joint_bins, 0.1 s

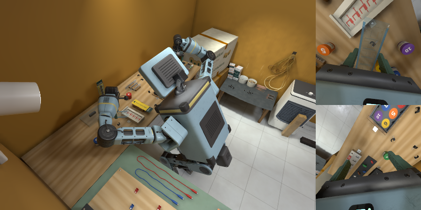R joints 165 71 -97 104 -69 115 -105, 433 -416 1006, 0 1 -100, 62 78 1, 110. L joints 151 53 -100 109 -74 94 -85, 495 267 903, 1 0 -100, -64 77 0, 58. Torso joints 255. Base. Camera -191 766 1827, 39 -58 -72, -82 -58 3

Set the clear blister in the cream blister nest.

128 128 128 128 128 128 128 255 126 122 133 136 130 127 113 130 128 128 128 128
